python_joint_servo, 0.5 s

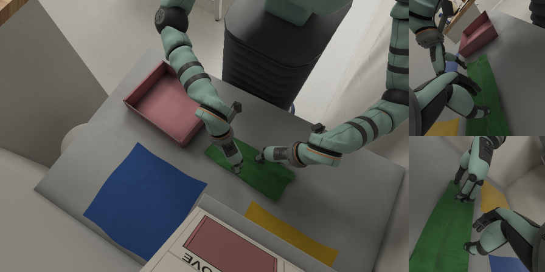R joints 55 8 -58 69 68 -66 16, 464 107 851, -4 -6 -100, 44 90 -7, 34, tips 12 16 105, 18 63 106, 4 63 106. L joints 14 35 -17 106 85 -92 -9, 401 205 852, -4 7 -100, -43 90 8, 34, tips 12 -16 105, 18 -62 105, 3 -63 105. Torso joints 315. Base. Camera 674 181 1598, -28 -23 -93, -57 82 -3
right.servo_j([0.965, 0.148, -1.015, 1.206, 1.186, -1.155, 0.271])
right.gripper.move(0.034)
right.move_thumb(0.012, 0.016, 0.105)
right.move_index(0.018, 0.063, 0.106)
right.move_middle(0.004, 0.063, 0.106)
left.servo_j([0.250, 0.611, -0.294, 1.854, 1.479, -1.610, -0.157])
left.gripper.move(0.034)
left.move_thumb(0.012, -0.016, 0.105)
left.move_index(0.018, -0.062, 0.105)
left.move_middle(0.003, -0.063, 0.105)
torso.move(0.315)
base.move(0.000, 0.000, 0.000)

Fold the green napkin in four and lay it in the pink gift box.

right.servo_j([1.008, 0.062, -0.986, 1.019, 1.384, -1.084, -0.163])
right.move_middle(0.003, 0.062, 0.106)
left.servo_j([0.288, 0.596, -0.349, 1.812, 1.610, -1.632, -0.378])
left.move_thumb(0.013, -0.016, 0.105)
left.move_index(0.018, -0.063, 0.105)
left.move_middle(0.003, -0.062, 0.105)
